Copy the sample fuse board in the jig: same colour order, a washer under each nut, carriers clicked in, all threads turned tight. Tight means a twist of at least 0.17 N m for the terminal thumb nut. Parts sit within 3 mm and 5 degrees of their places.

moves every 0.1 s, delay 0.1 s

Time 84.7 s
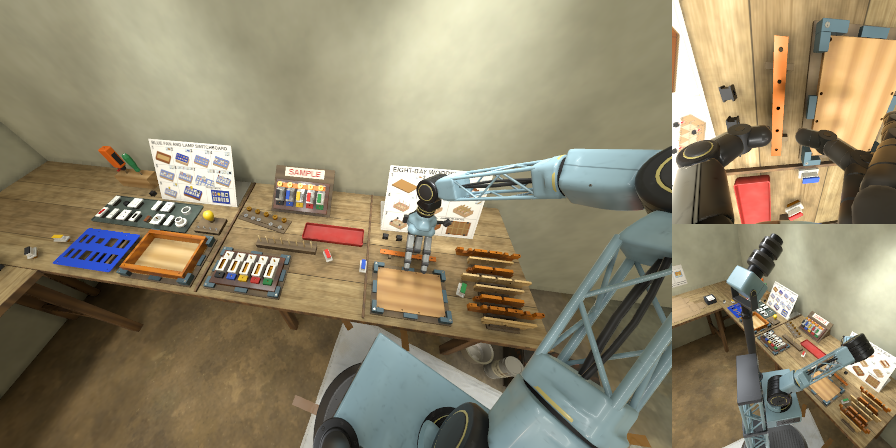C552 R575690375498599487485487402028t500473658i530624657m500525660r470625657e622549306 E535552

R500515500
R499508500
R500504500
hold
hold
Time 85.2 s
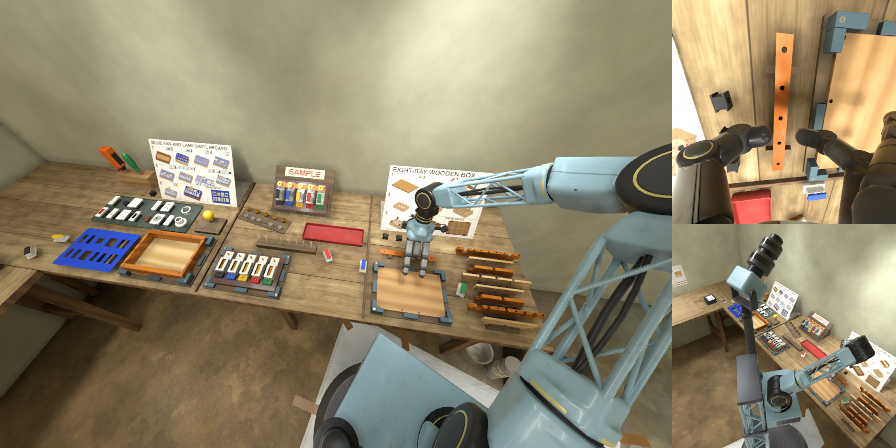C552 R575697375498599488485488402028t500473658i530624657m500525660r470625657e623553310 E535552

hold
hold
R500510500
R499520499500501500500e504513508
R499524499e504515510
R499521500
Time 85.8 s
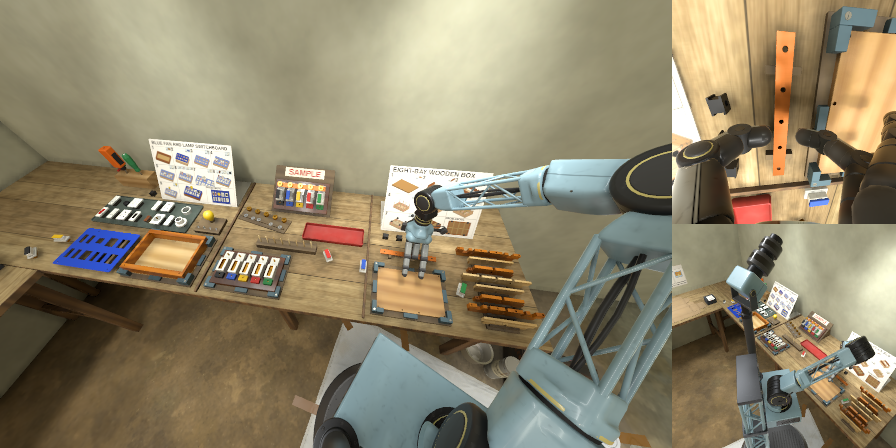C552 R575702375498599488484488402028t500473658i530624657m500525660r470625657e624557312 E535552

R499516500
R500511500
R501505500
hold
Rm500498500
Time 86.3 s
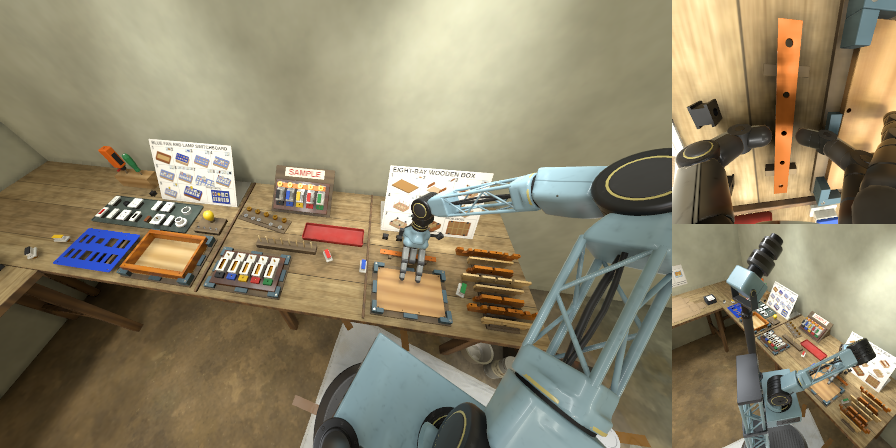C552 R575708375498599488484488402028t500473658i530624657m500525660r470625657e624560315 E535552

Rt500504500m500495500
Rm500495500
Rt500505500m500495500
Rm500495500
Rt500504500m500495500
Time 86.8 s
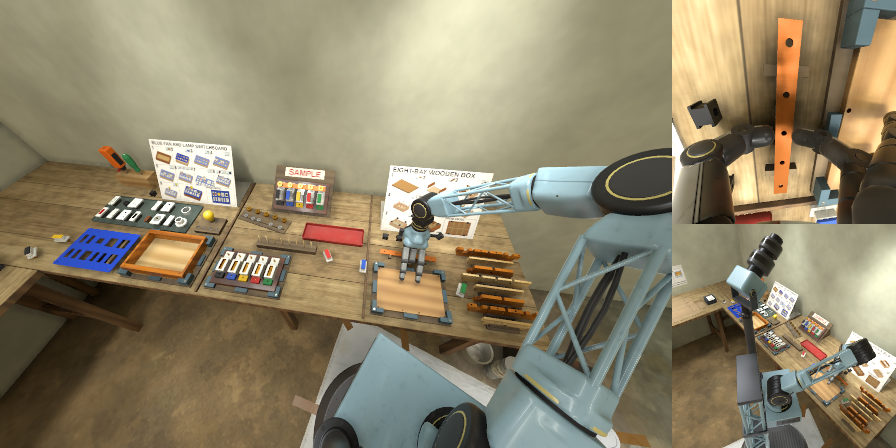C552 R575708375498599488484488402019t500477659i530624657m500519660r470625657e624560315 E535552

Rt500504499m500500499
Rt500500499m500498499
Rt500501498i500496503m500494497r500496503
Ri500494505r500493506
Rt500502499i500493505r500493506
R500499500t500503499i500494505r500492506
R500496500i500495504r500493505
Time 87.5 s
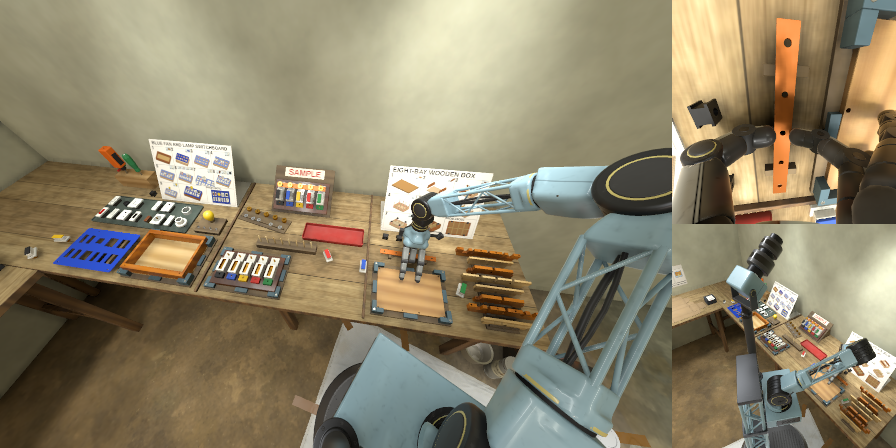C552 R575708375498599488484488402015t500478658i530618662m500516660r470618663e624560315 E535552

R500489500i500496504m500495498r500494504
R500483500t500504498i500493505m500494497r500493505
R500477500t500505498i500492505m500493497r500492505
R500475500i500493505m500492496r500492505
R500477500t500506497i500492505m500491496r500494504
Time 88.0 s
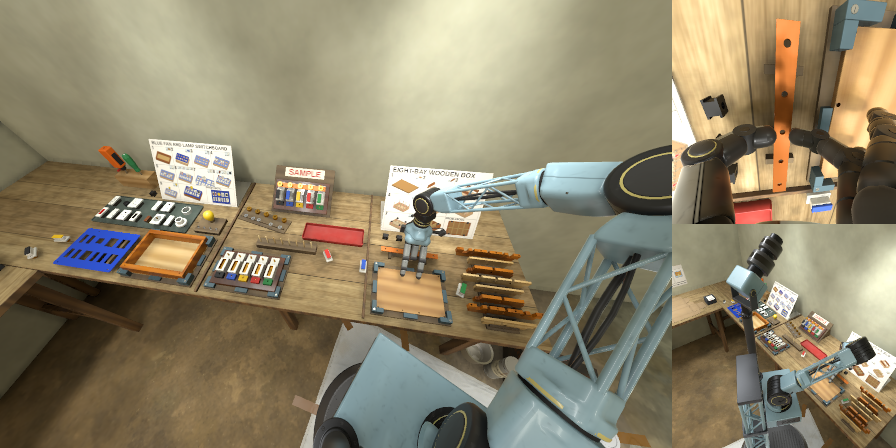C552 R575700375498599488484488402014t500479658i530609669m500516660r470607670e623554310 E535552

R500482499i500492505m500490495r500493504
R500489500i500495503
R500494500i500496502
R500498500i500497501r500497501
hold
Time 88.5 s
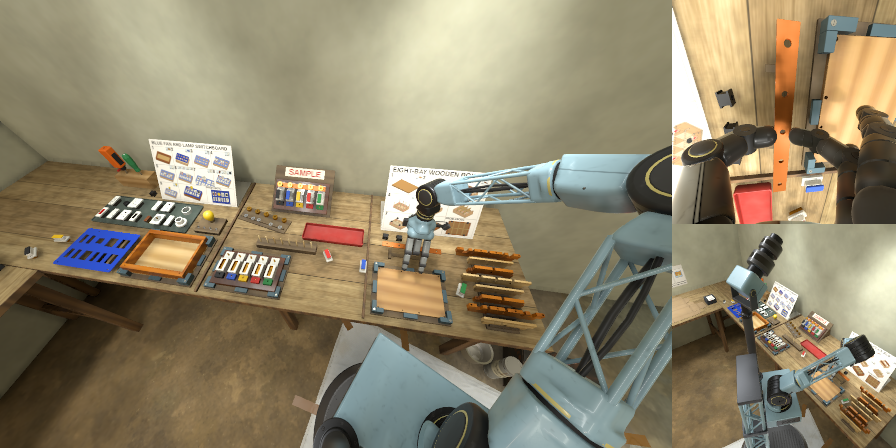C552 R575692375498599488484488402014t500479658i530601674m500516661r470599675e623550307 E535552

Ri500497501r500497501
Ri500496502r500497501
R500499500
R499494500
R495488500
R483487499
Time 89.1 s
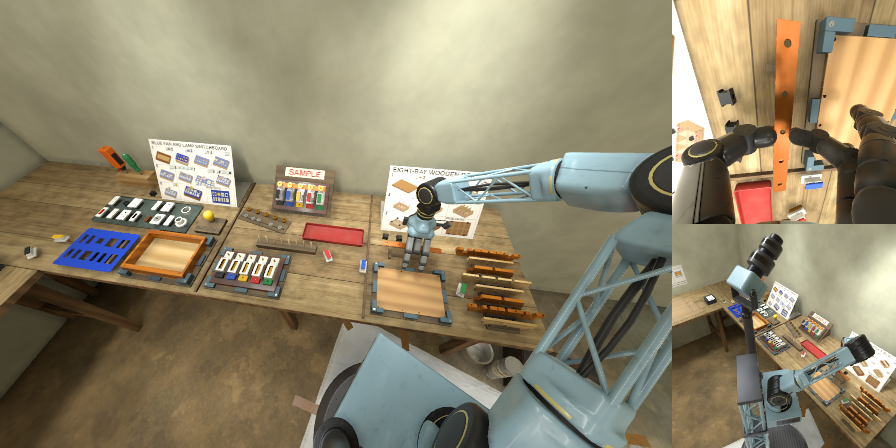C552 R575690375498599488484488402014t500479658i530595676m500516661r470595676e623550307 E535552

R469489499
R452494500499500500500
R441498500
R436500500498499500500
R436500499
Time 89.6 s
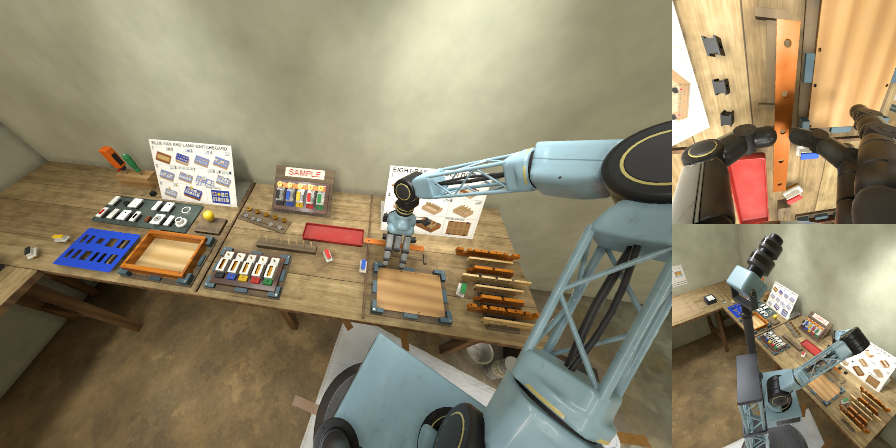C552 R549686375498599486484486402014t500479658i530595677m500516661r470594676e609547314 E535552

R436501499499500501500
R436501499499500501500
R436500499
R435500499499499501500e465511521
R435500499e464514521
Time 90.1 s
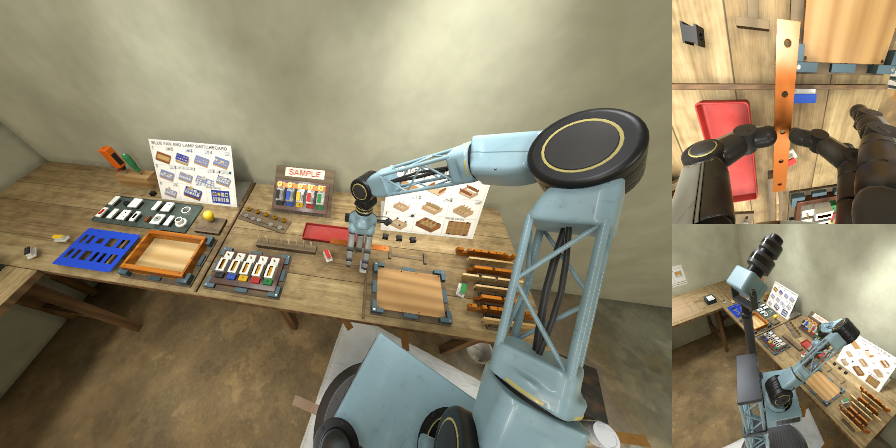C552 R518686374498599485485484402014t500479658i530595677m500516661r470594676e593550324 E535552

R436501499
R435500499499500500500
R435500499
R436501500499499501500
R436501499
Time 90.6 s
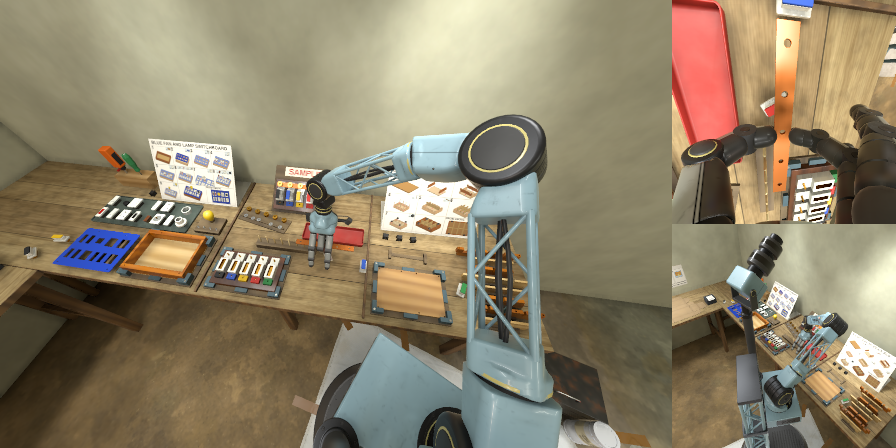C552 R483686373498598482485482403014t500479658i530595677m500516661r470594676e571557334 E535552

R436500499
R436501499499500501500
R436501499
R436501500
R435500499500499500500
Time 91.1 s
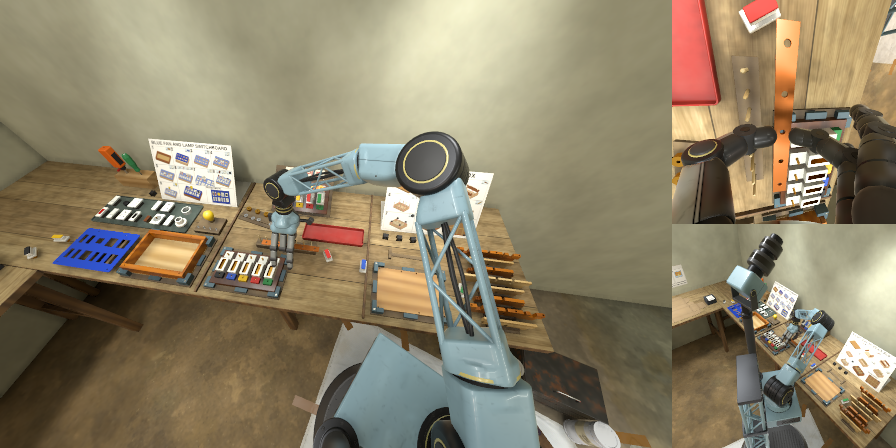C552 R448686372497598480486479403013t500479658i530595677m500516661r470594676e546568340 E535552

R437501499499499500500
R441502499
R446502499500500501500
R458505499
R472511500
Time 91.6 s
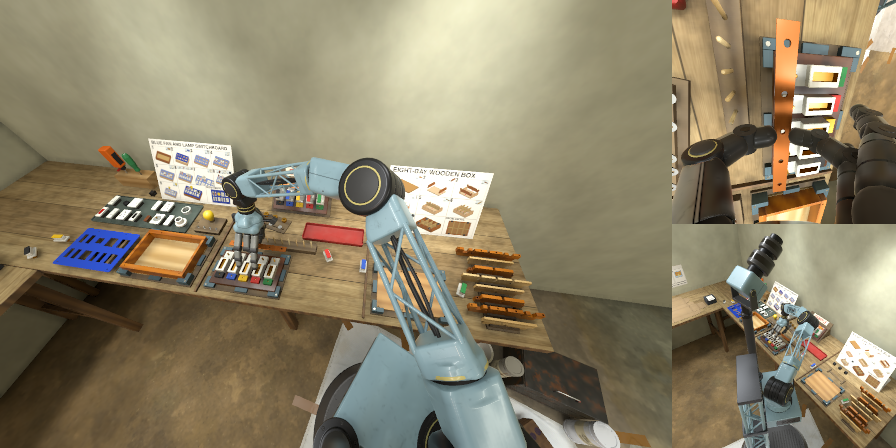C552 R414687371498597478487477403013t500479658i530595677m500516661r470594676e515583339 E535552

R487517500e489517502
R495518500
R499514500
R500507499
R501503499t500505498m500489494
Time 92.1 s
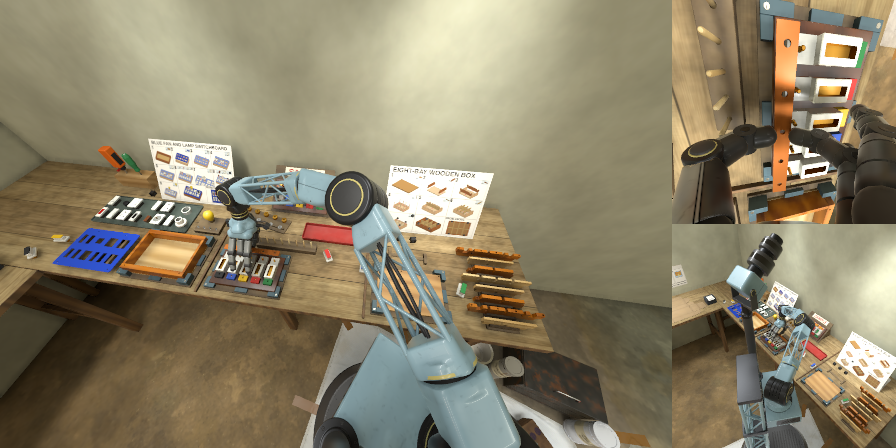C552 R410695371497597478487478403013t500479658i530595677m500516661r470594676e511590339 E535552

hold
hold
R500500500
hold
hold
R499501495499500500500
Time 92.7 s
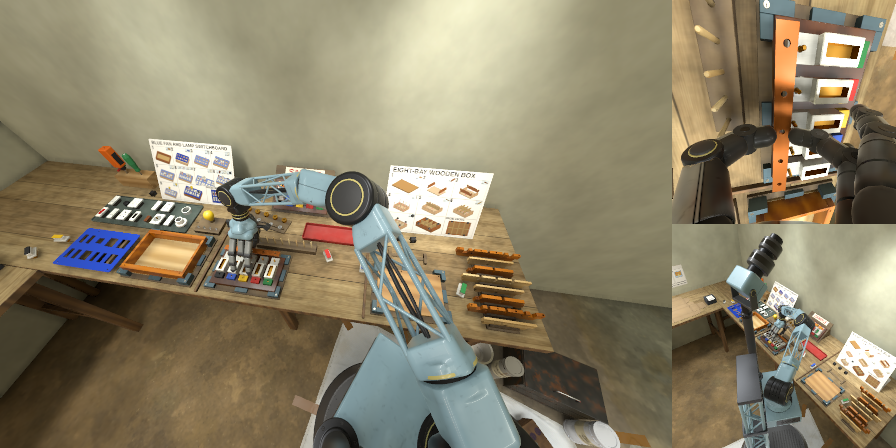C552 R410695371497598478487478403013t500479658i530595677m500515661r470594676e511590339 E535552

R499501490499500501500
R498501488499500501500
R499500490499500501500
R499501492
R500501496
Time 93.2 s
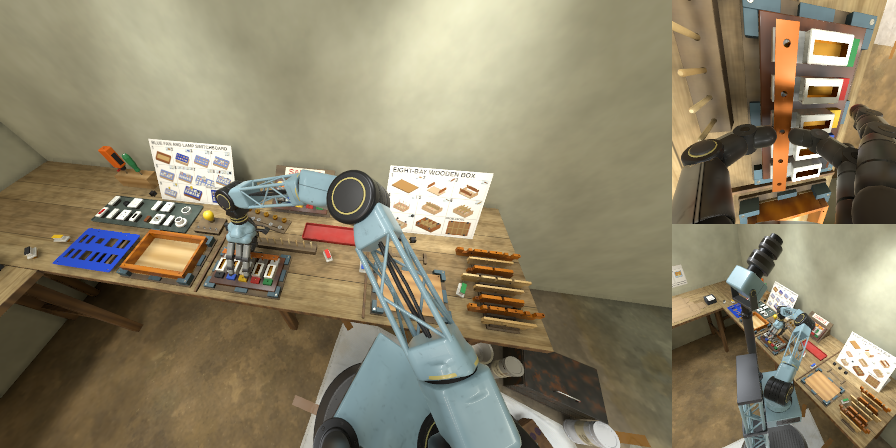C552 R409696367496597477487476404013t500479658i530595677m500515661r470594676e512589339 E535552

R500500498499500500500
hold
hold
hold
hold
R501502500
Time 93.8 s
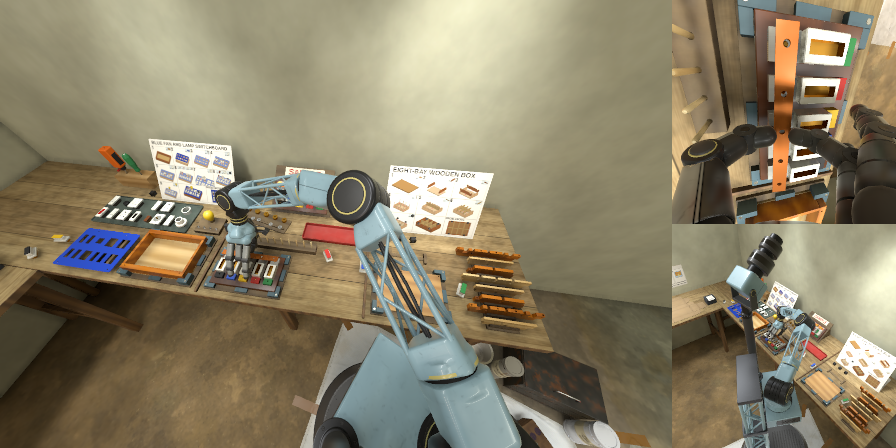C552 R409696366496597476487475404013t500479658i530595677m500515661r470594676e512589339 E535552

R501504500
R500505500
R500504499
R500504499
R501504500
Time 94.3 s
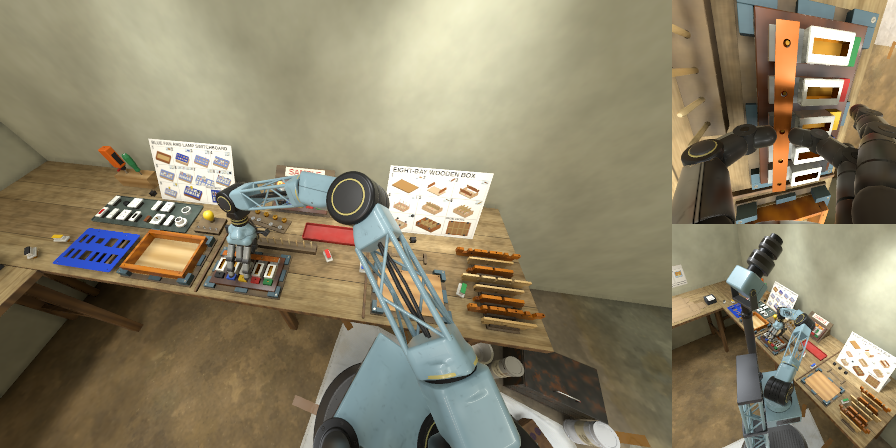C552 R409698366496597476487475404013t500479658i530595677m500515661r470594676e511590340 E535552

R500504500
R500504500
hold
R500500500
hold
hold
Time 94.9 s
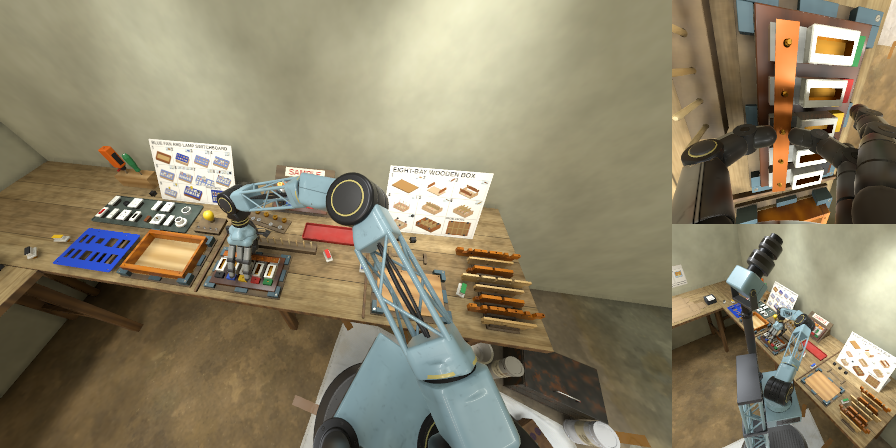C552 R409699366496597476487475404013t500479658i530595677m500515661r470594676e511591340 E535552

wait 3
Rt500504498m500492495
Rt500501500m500497499
Rt500499500m500501500
hold
Rt500499500m500502500
R501501499t500498500
Rt500497500i500511494m500505500r500511494
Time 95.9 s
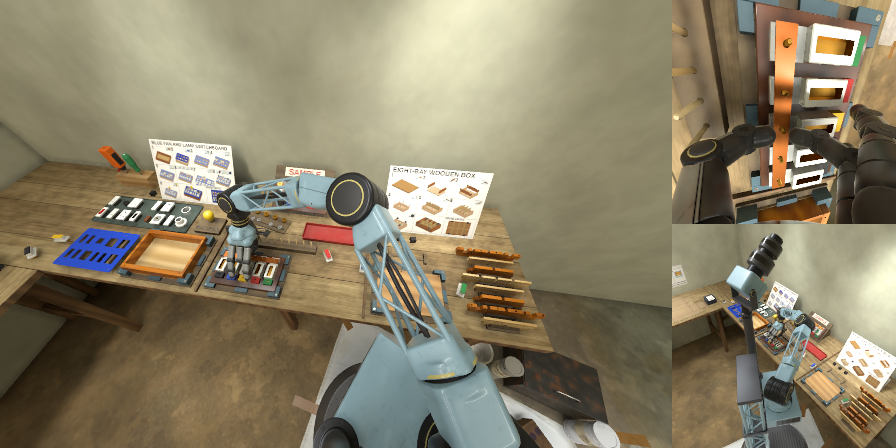C552 R409699366496597476487475404016t500477659i530595677m500517660r470594676e511591340 E535552

Rm500505500
Rt500499499m500506500
hold
R500500500m500504501
R500495500501500500500m500503501r500501500
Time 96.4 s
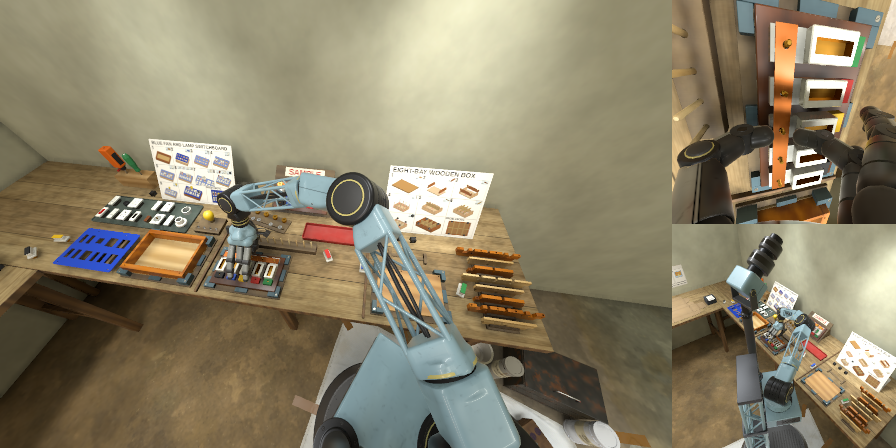C552 R409699366496597476487475404023t500476658i530605671m500522660r470605670e511591340 E535552

R500489499502500500500
R500485499504500499500t500501500i500508495m500499500r500508496
R500486499506500499500i500513492m500498500r500512492
R500488499507500499500i500513491r500513490
R501491499506500499500i500510492r500510492
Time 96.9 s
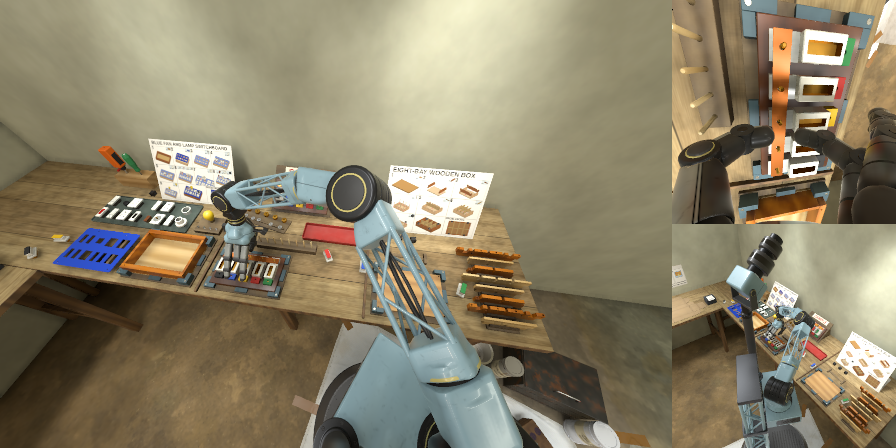C552 R409693366497598482487482402023t500476658i530616665m500522660r470615665e512584338 E535552

R501494500504500499500i500505495m500499500r500507494
R500498500502500499500i500503497r500505496
R500499500
Ri500503497
Ri500505496
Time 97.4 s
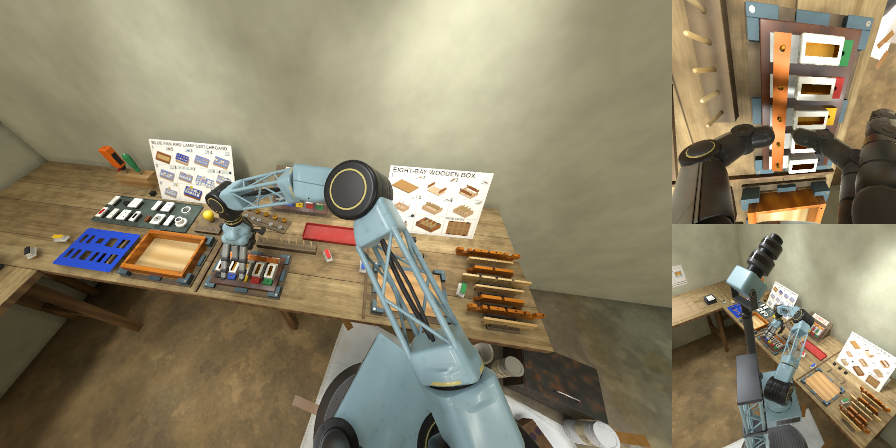C552 R409690366498599487487487402021t500476658i530616664m500521660r470625657e511579336 E535552

hold
Ri500505496
Ri500505496
R500499500i500504496
R500492500
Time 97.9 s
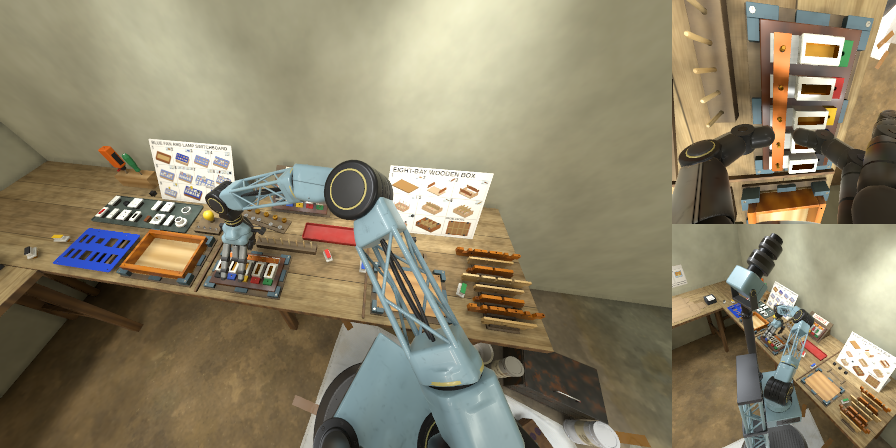C552 R409690366498599487487487402021t500477658i530621660m500521660r470625657e511579336 E535552

R500482500i500504496
R501465500i500503497
R501451500
R500441499
R500438499i500503497
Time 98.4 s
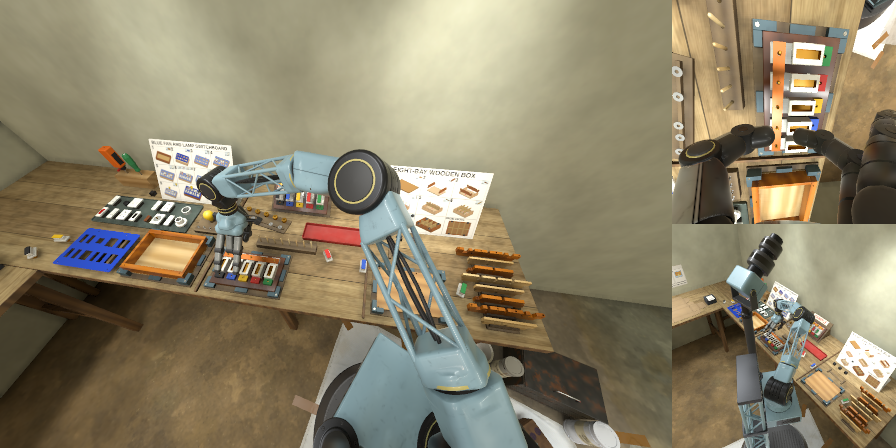C552 R409673366498599488487488402021t500477658i530620661m500521660r470625657e513572333 E535552

R500438499e505476489
R500439500i500503497e504480489
R500443500i500503497
R500449499i500503497
R500462499i500503497
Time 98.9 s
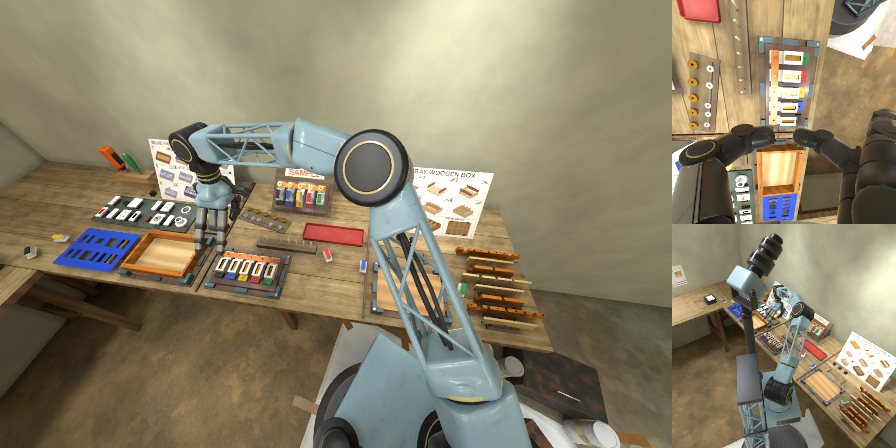C552 R410638365497599488487488402021t500477658i530617664m500521660r470625657e516557326 E535552

R500475500
R499487500i500505496
R500493500i500506495
hold
R501500500i500505496
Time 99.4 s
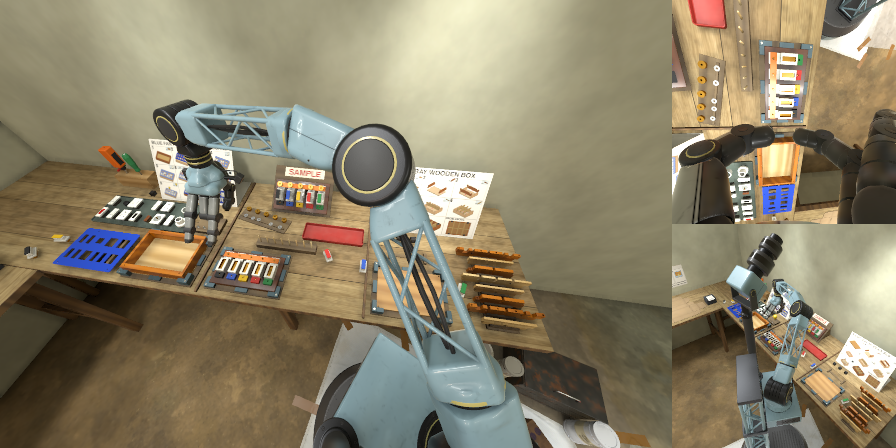C552 R409630365498599487487487402021t500477658i530618663m500521660r470625657e515555324 E535552

Ri500505496
Ri500505496
Ri500503497
B500500496
B500500488
